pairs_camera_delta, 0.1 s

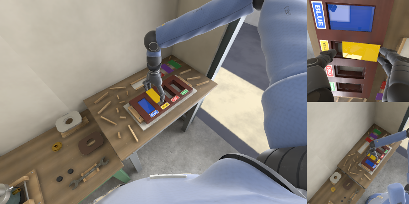R 8 -57 879, 2 62 79, -64 -60 49, 124, tips 0 -74 176, 15 72 178, -15 72 178. Base. Head -13 53. Camera 743, 0 -60 -80

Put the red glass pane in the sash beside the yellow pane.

position x=+14 y=+13 z=-9 rotation rx=+0.0 ry=+0.3 rz=-0.2 grip=+1 thumb thumb_x=+0 thumb_y=+0 thumb_z=+0 index index_x=+0 index_y=+0 index_z=+0 middle middle_x=+0 middle_y=-1 middle_z=+0 | base forward=+0 left=+0 turn_left=+0.0 | head pan=+0.0 tilt=-0.1
